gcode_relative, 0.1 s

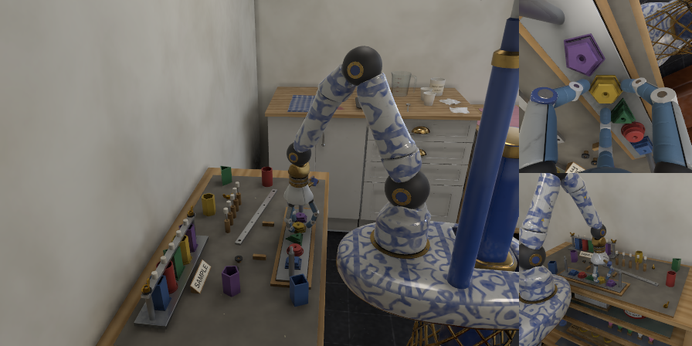R 358 -129 930, 0 -1 -100, -52 86 -1, 51, tips 0 -33 147, 29 16 147, -29 17 147. Base. Camera 253 993 1681, 18 -88 -45, -98 -18 -4

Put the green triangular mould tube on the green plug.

G91 G1 X0.3 Y0.0 Z17.4 A0.0 B0.0 C0.0 S50.8
